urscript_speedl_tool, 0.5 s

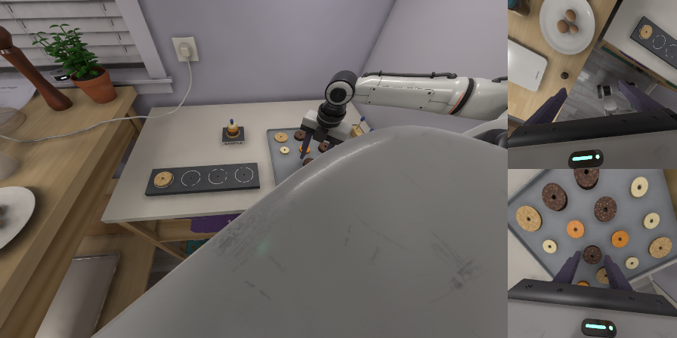R 205 475 401, 0 100 0, 82 0 -58, 59. L -419 199 30, 0 100 0, 74 0 67, 128. Base. Head -42 53. Camera 516, 0 80 60, 100 0 0

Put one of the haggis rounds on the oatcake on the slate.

speedl(in_tool([0.001, 0.001, 0.034, 0.00, 0.00, 0.00]), a=5) # right
rq_move(166) # right
speedl(in_tool([0.000, 0.000, 0.000, 0.00, 0.00, 0.00]), a=5) # left
rq_move(0) # left
set_base([0.000, 0.000, 0.000])
set_head([0.00, 0.00])
